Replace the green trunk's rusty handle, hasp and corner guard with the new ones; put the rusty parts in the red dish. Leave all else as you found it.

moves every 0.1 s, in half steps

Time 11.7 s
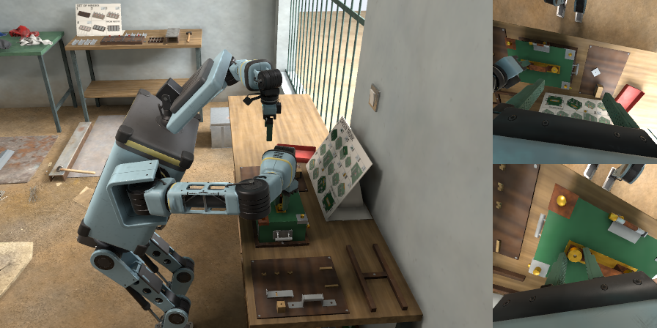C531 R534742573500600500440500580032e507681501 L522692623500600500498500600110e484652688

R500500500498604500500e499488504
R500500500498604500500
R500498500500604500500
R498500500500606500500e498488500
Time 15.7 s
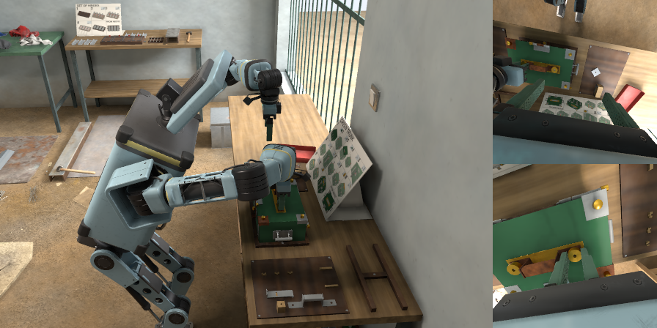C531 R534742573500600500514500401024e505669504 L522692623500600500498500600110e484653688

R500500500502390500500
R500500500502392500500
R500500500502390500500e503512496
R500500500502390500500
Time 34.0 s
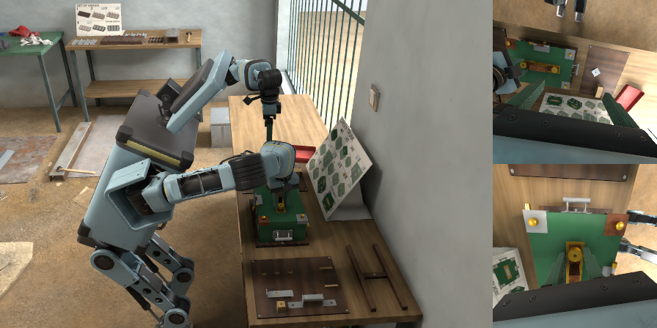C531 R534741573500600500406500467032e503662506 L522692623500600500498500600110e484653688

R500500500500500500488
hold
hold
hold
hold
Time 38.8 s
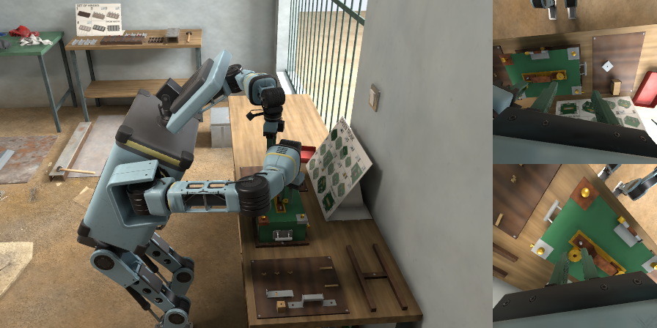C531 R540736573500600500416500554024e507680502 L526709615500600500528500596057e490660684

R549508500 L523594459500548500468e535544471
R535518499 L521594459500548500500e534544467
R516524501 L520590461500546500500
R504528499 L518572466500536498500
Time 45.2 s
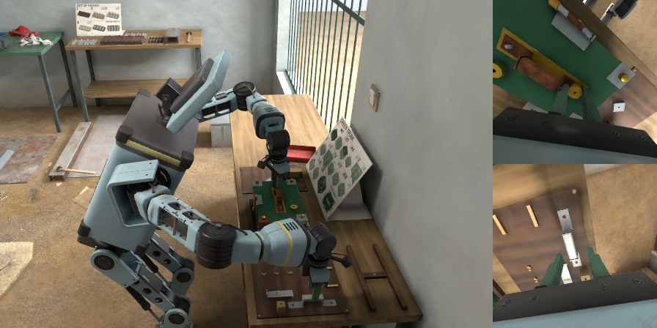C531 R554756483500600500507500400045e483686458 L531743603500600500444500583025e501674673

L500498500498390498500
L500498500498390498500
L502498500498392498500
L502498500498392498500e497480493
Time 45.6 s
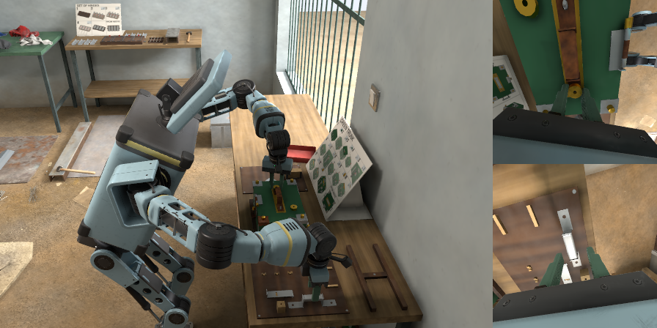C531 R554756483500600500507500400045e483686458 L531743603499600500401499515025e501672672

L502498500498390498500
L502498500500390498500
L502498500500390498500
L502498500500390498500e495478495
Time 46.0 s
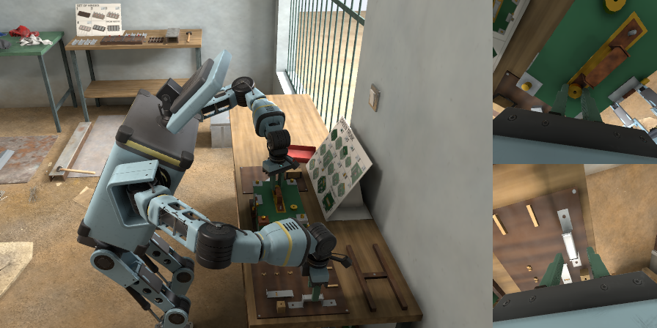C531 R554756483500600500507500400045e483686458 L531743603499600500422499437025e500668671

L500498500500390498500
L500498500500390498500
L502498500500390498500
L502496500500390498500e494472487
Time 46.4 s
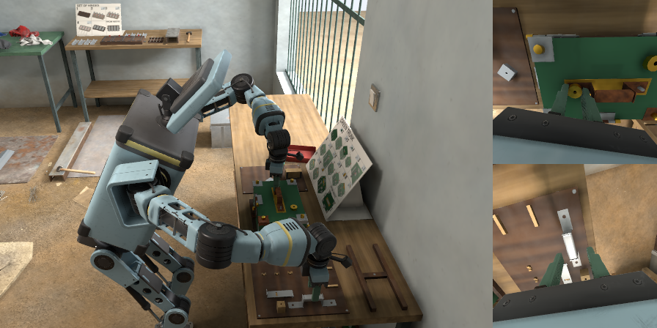C531 R554756483500600500507500400045e483686458 L531743603499600500494500400025e499664669

L502496500500390498500
L502496500500390498500
L502496500500392498500
L502496500500392498500e492472485
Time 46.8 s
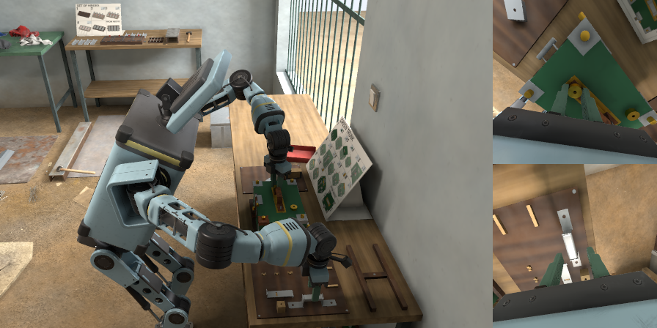C531 R554756483500600500507500400045e483686458 L531743603499600500569500428025e498659666

L502496500500390498500
L502496500498398498510
L502496500498436498507
hold
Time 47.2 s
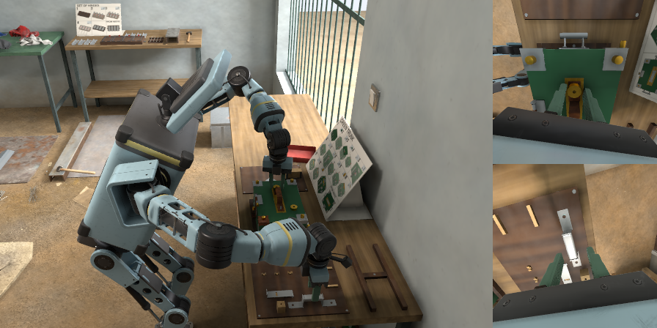C531 R554756483500600500507500400045e483686458 L531743603500600499599500488032e497655664

L498500500500496500500
hold
hold
L500502500502544500500
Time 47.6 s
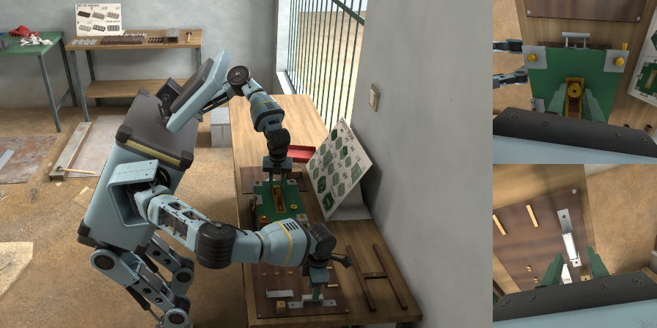C531 R554756483500600500507500400045e483686458 L531743603500600499599500490032e496654664

L500502502502588500500
L500502502502604500500e506522515
L500500500500606500500
L498500500500606502500
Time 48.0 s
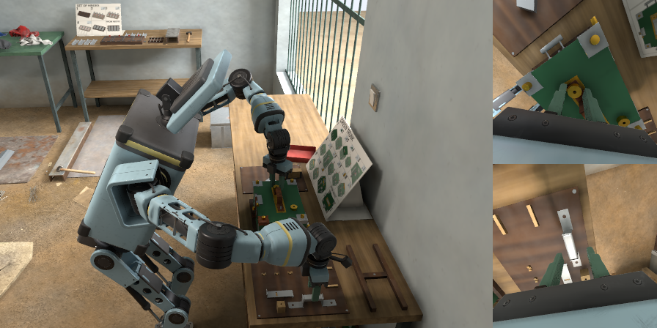C531 R554756483500600500507500400045e483686458 L531743603500600500568500426032e498659667

L500500500502604500500
L500500500502604500500e505518507
L500500500500604500500
L500500500500604500500
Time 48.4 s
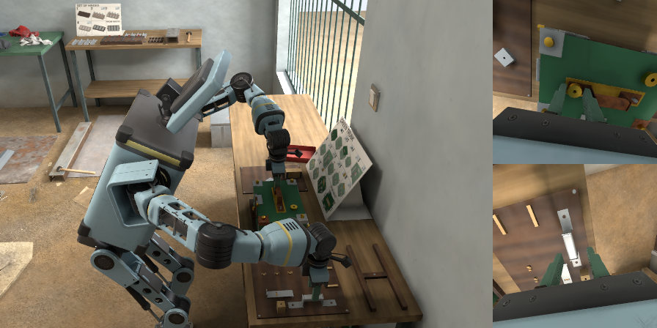C531 R554756483500600500507500400045e483686458 L531743603500600500496500400032e499664669

L500502500502606500500e503514505
L500502500502606500500
L500500498500604502500
L500500500500604502500
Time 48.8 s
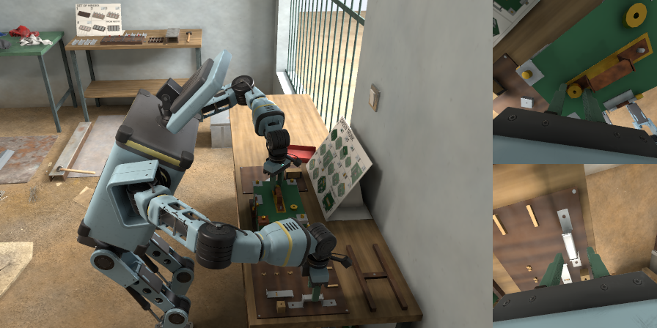C531 R554756483500600500507500400045e483686458 L531743603500600500426500433032e500668671

L500500500500604500500e501510504
L500500500502604500500
L500500500502606500500
L500500500500606500500
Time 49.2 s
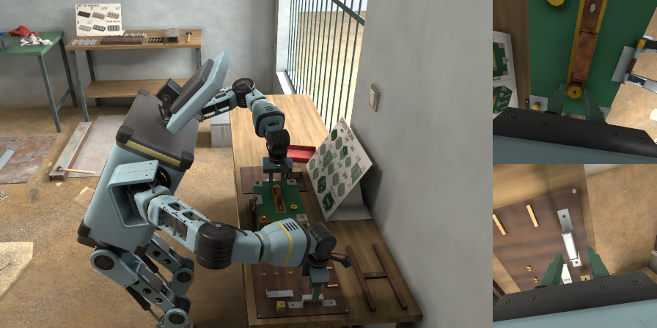C531 R554756483500600500507500400045e483686458 L531743603500600501400500506032e500671672

L500500500500604502500
L500502500502604502500e502510502
L500500500500604500500
L500500500500604500500
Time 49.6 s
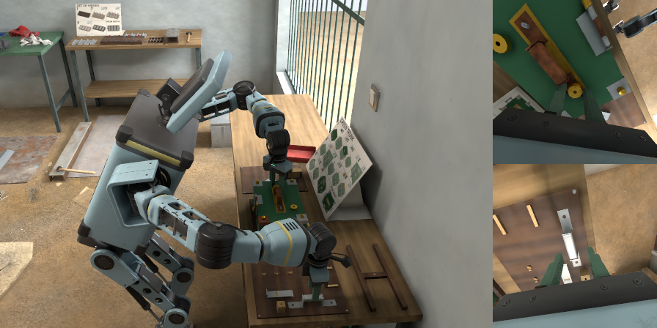C531 R554756483500600500507500400045e483686458 L531743603500600500434500575032e501674673

L500502500502606500500e502510502
L500500500502606500500
L498500500502604500500
L500500500500604502500e502510500
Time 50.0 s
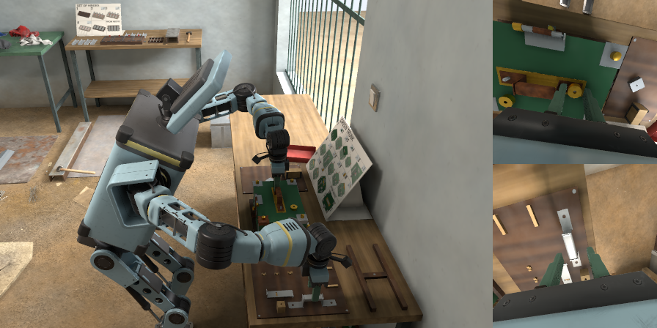C531 R554756483500600500507500400045e483686458 L531743603501600500507500600032e501676673

L500500500500598502500
L500500500500562500500
hold
hold
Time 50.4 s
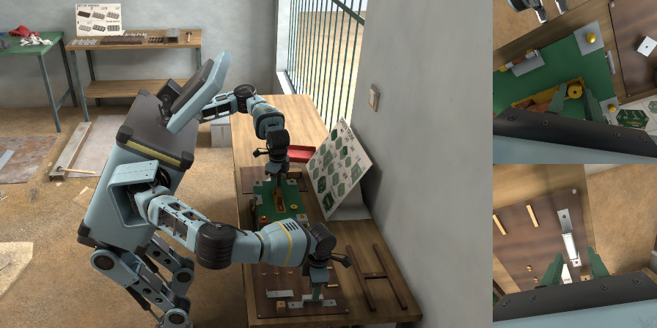C531 R554756483500600500507500400045e483686458 L531743603500600500552500585032e501678674

L500500500500500500488
hold
hold
hold
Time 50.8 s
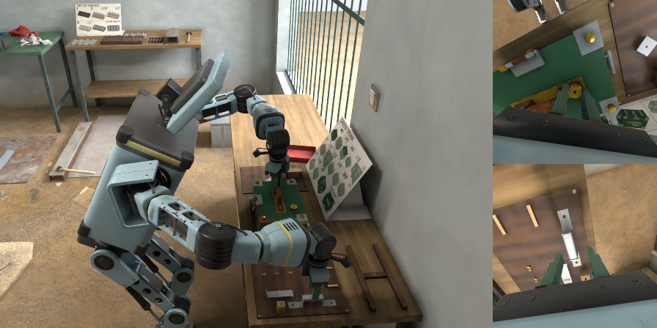C531 R554756483500600500507500400045e483686458 L531743603500600500552500585024e501678674

L500500500500492500500
L500500500500454500500
L500500500500412500500e498486498
L500500500500394500500
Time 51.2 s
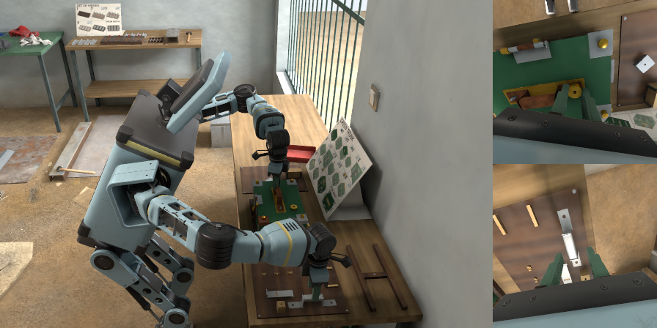C531 R554756483500600500507500400045e483686458 L531743603500600500521500598024e501677673

L500500500500390500500
L500500500500390498500
L500500500498390498500e500486498
L500500500498390498500
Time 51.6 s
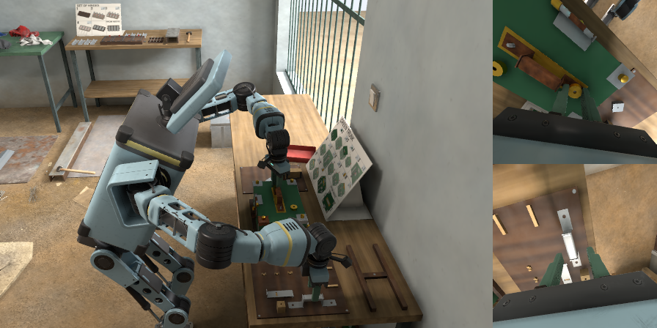C531 R554756483500600500507500400045e483686458 L531743603500600500442500581024e501674673

L500500500498390500500e497482495
L500498500498392500500
L500498500500392500500
L500498500500390498500
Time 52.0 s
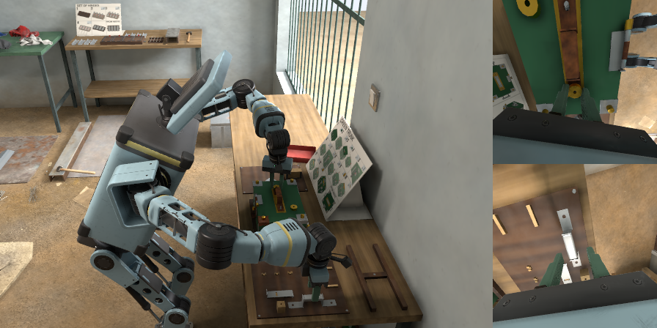C531 R554756483500600500507500400045e483686458 L531743603500600500401500513024e500671672

L500498500500390498500e497482495
L500498500498390498500
L500498500498390498500
L500498500500390500500e495478495
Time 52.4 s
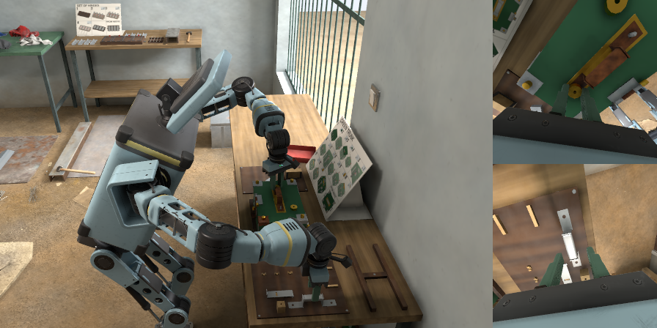C531 R554756483500600500507500400045e483686458 L531743603500600500424500436024e500668671

L500498500500390500500
L500498500500390498500
L502498500500390498500e495480493
L502498500498390500500
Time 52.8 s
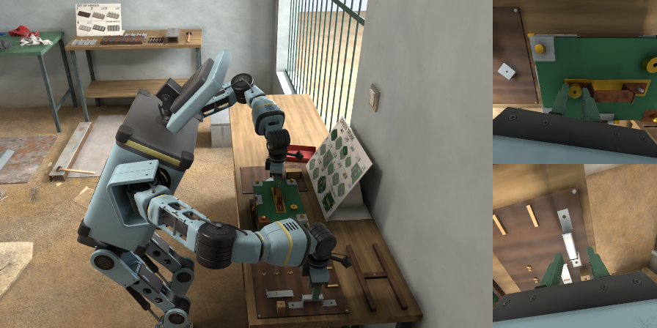C531 R554756483500600500507500400045e483686458 L531743603500600500496500400024e499664669

L502498500498390500500e494474487
L502498500500392498500
L500498500500392498500
L500496500498390500500
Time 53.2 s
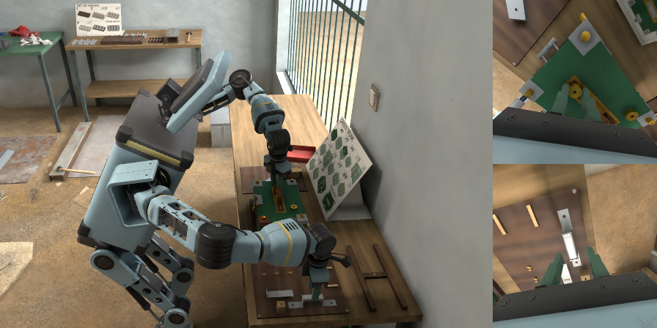C531 R554756483500600500507500400045e483686458 L531743603500600500570500429024e498659666

L502496500498390500500
L502496500500390498500
L502496500500398498510e491470480
L502496500500436498509
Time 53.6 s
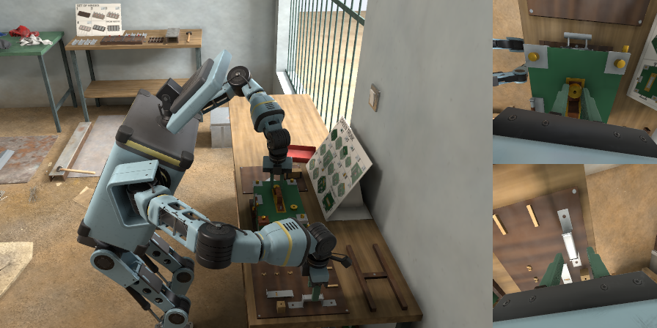C531 R554756483500600500507500400045e483686458 L531743603500600500600500502025e496654663

hold
L500502502500496500500
hold
hold
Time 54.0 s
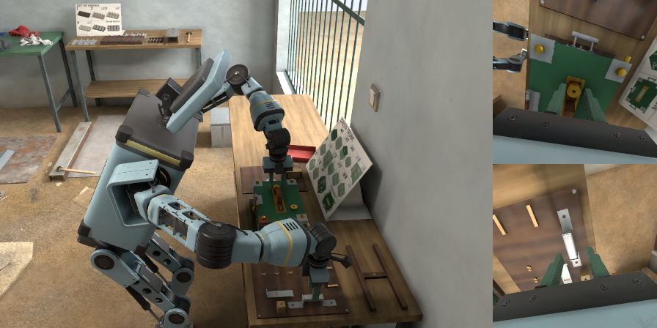C531 R554756483500600500507500400045e483686458 L531742603500600500599500512033e496653663

hold
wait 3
L498500500500546500500
L498500500500592500500
L500502500502608502500
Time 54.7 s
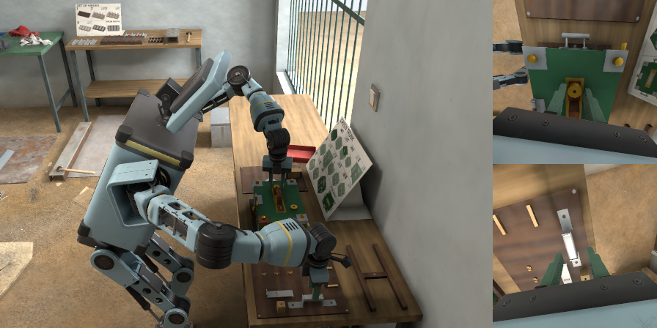C531 R554756483500600500507500400045e483686458 L531742603500600500598500479033e497655665

L500502500502610500500
L500500500500610500500
L500500500502608500500e505518509
L500502500502608500500
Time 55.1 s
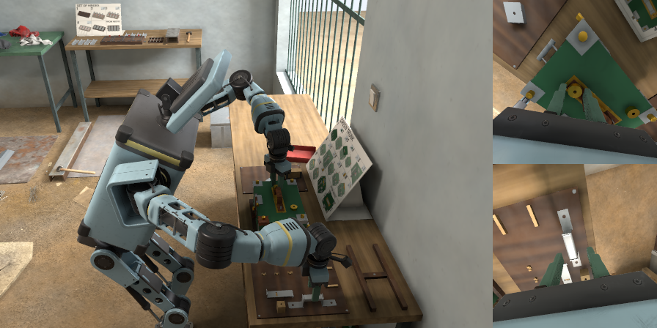C531 R554756483500600500507500400045e483686458 L531743603500600500551500414033e498661668

L500500498500610500500
L500500500500610502500
L500502500502610500500e503516509
L500502500502608500500
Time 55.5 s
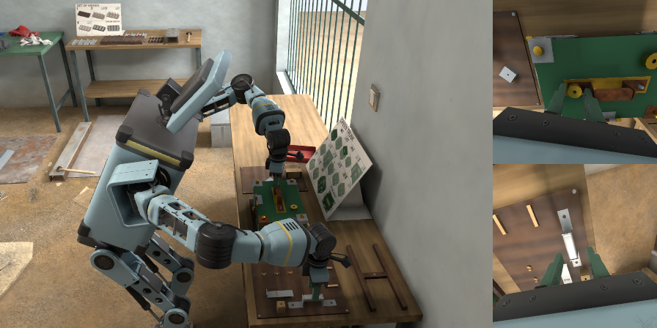C531 R554756483500600500507500400045e483686458 L531743603500600500471500404033e499665670

L500500500500608500500
L500500500500608500500
L500500500502610500500e501510504
L500500500502610502500
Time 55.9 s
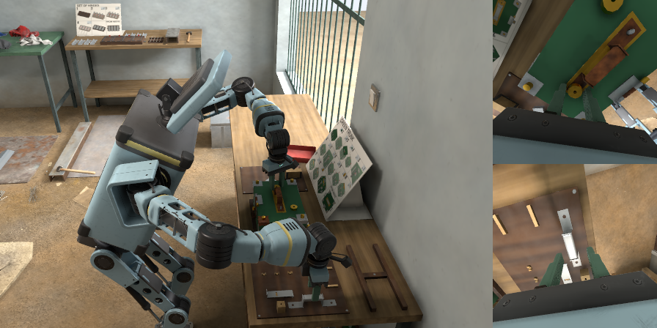C531 R554756483500600500507500400045e483686458 L531743603500600500410501456033e500669671

L500500500500610502500
L500502500500608500500
L500502500500608500500e501510504
L498502500502610500500
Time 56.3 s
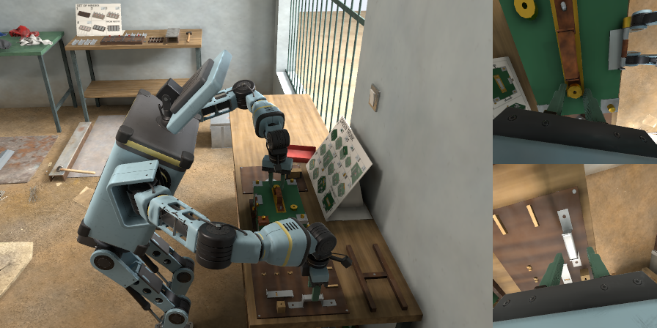C531 R554756483500600500507500400045e483686458 L531743603500600500407500536033e500672672

L500498500502610500500
L498502500502608502500
L502500500500610502500e502510502
L500500500500610500500
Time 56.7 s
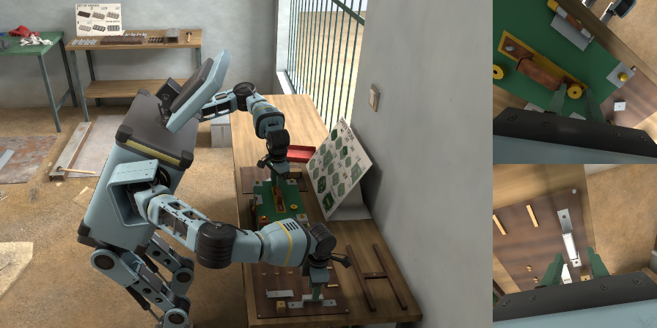C531 R554756483500600500507500400045e483686458 L531743603500600500464500593033e501675673

L500500500500608500500
L500500500502608500500
L500502500502602500500e502508498
L500500500500564500500
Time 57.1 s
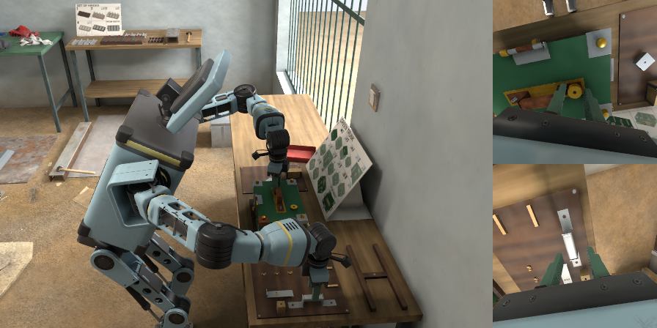C531 R554756483500600500507500400045e483686458 L531743603500600500542500591033e501678674

L500500500500524500500
hold
L500500500500498500487
L500500500500498500500
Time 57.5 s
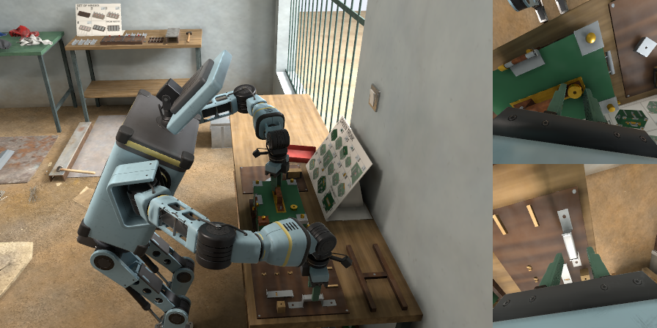C531 R554756483500600500507500400045e482686458 L531743603500600500551500586032e501678674

hold
hold
L500500500500492500500
L500500500500454500500
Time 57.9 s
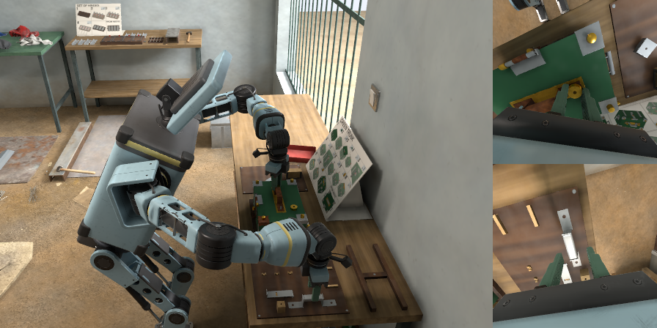C531 R554756483500600500507500400045e483686458 L531743603500600500549500587025e501678674

L500500500500414500500e498486498
L500500500500394500500
L500500500498390500500
L500500500498390500500
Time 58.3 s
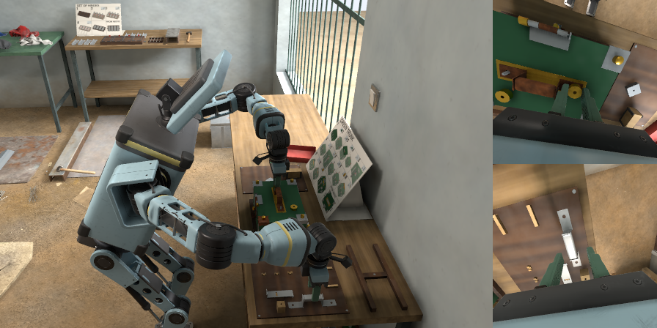C531 R554756483500600500507500400045e483686458 L531743603500600500478500598025e501676673

L500500500498390498500e500488498
L500500500500392498500
L500500500500392500500e497482495
L500500500498390500500
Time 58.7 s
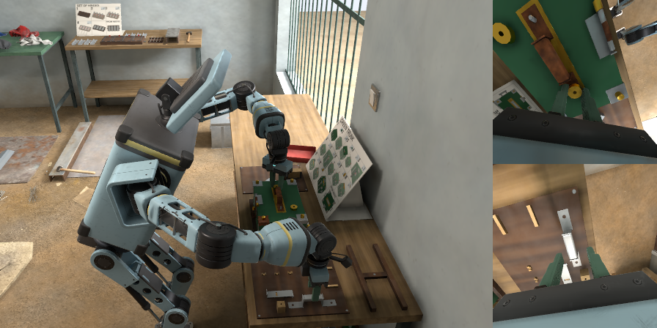C531 R554756483500600500507500400045e483686458 L531743603500600500414500551025e501673672

L500498500498390498500
L500498500500390498500
L500498500500390498500e497482495
L500498500498390498500
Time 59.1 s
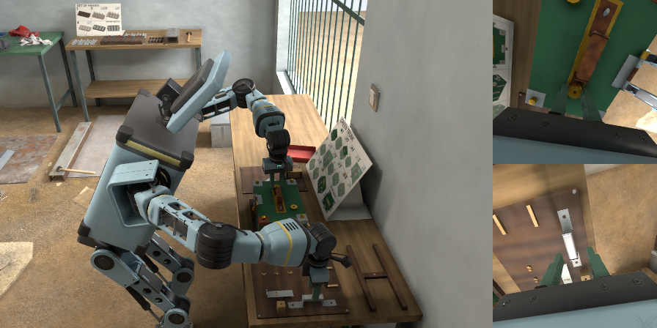C531 R554756483500600500507500400045e483686458 L531743603500600500404500471025e500670671

L500498500500390498500e497482493
L500498500500390500500
L500498500500390500500e495476491
L500498500498390500500
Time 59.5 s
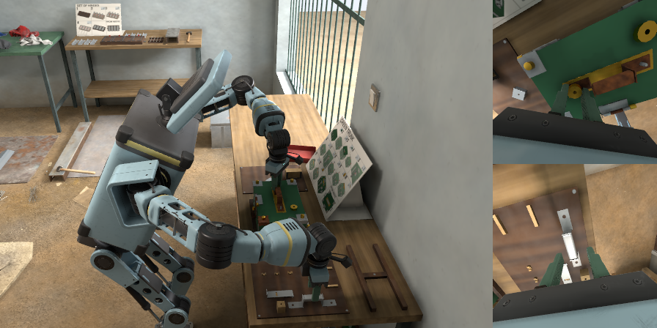C531 R554756483500600500507500400045e483686458 L531743603500600500457500410025e500666670

L500498500498390498500
L500498500500392498500
L500498500500392500500e494474487
L500498500498390500500
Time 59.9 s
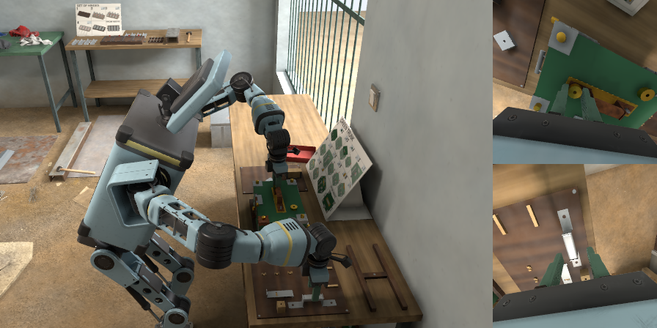C531 R554756483500600500507500400045e483686458 L531743603500600500537500407025e499662668

L500498500498390500500
L500498500498390500500
L500496500500390500500
L502496500500390498500e491470480
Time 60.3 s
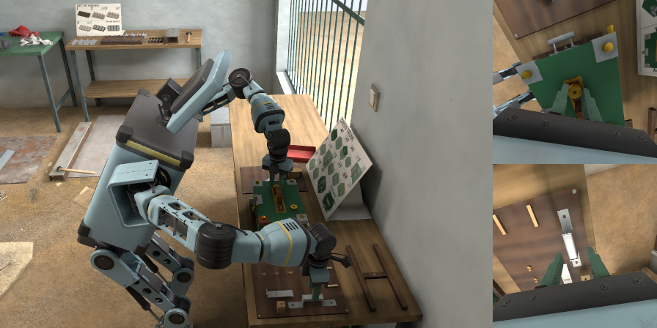C531 R554756483500600500507500400045e483686458 L531743603499600500594501465025e497657666

L502496500500398498510
L502496500500436498507
L500498500500478500500
hold
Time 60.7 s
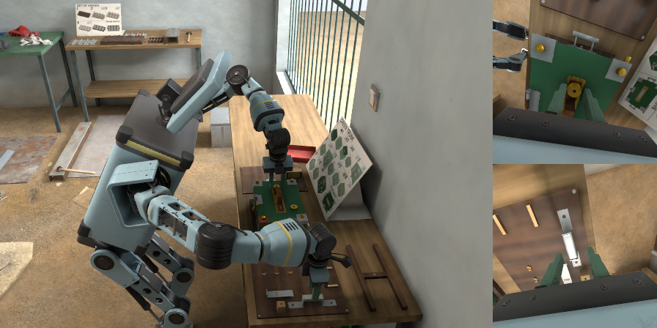C531 R554756483500600500507500400045e483686458 L531742603500600500599500513032e496653663

L500500500500500500500
L500500500
hold
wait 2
L500500500500546500500
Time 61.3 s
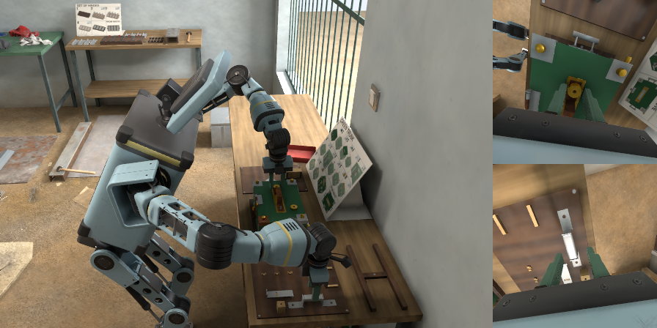C531 R554756483500600500507500400045e483686458 L531743603500600500599500513032e496653663

L500500500500592500500
L500500500502608500500
L500500500502610500500
L500500500502610500500e506520511
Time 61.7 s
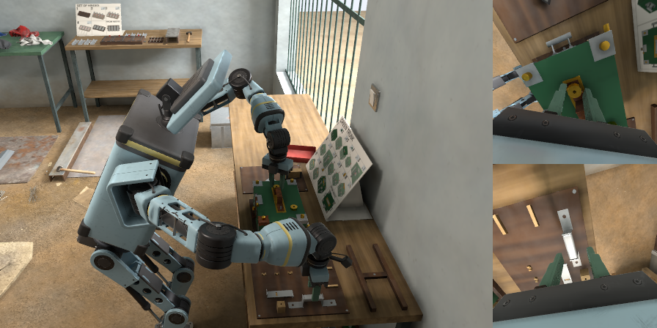C531 R554756483500600500507500400045e483686458 L531742603500600500581500442032e498659667

L500502500500610502500
L500502500500610502500
L500502500502608500500
L500500500500610500500e503514505
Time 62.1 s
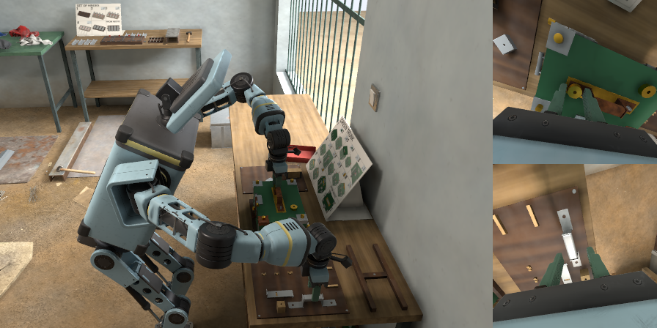C531 R554756483500600500507500400045e483686458 L531743603500600500512500401032e499664669

L500500500500610500500
L500500500500610500500
L500500500502608500500
L500500500502608500500
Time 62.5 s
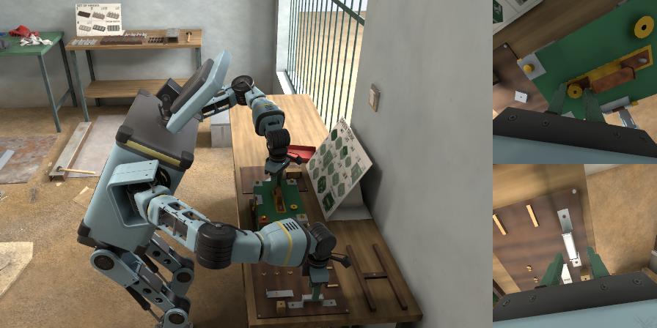C531 R554756483500600500507500400045e483686458 L531743603500600500436500424032e500668671

L500500500500610500500e501510506
L498500500500610502500
L500500500502610500500
L500502500502610500500
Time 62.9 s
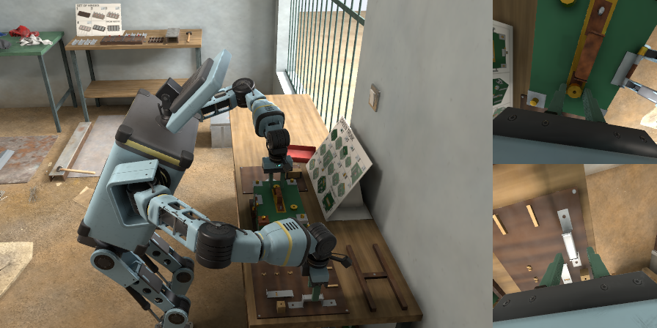C531 R554756483500600500507500400045e483686458 L531742603500600500400500496032e500671672

L500500500500610502500
L500500500500610502500e501512504
L500500500500608500500
L500500498502608500500
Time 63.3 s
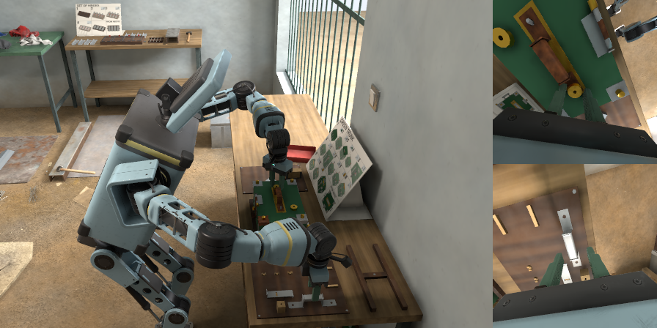C531 R554756483500600500507500400045e483686458 L531742603500600500429500571032e501674673

L500500500502610500500
L500502500500610500500e502508500
L500502500500610502500
L498498500502610500500
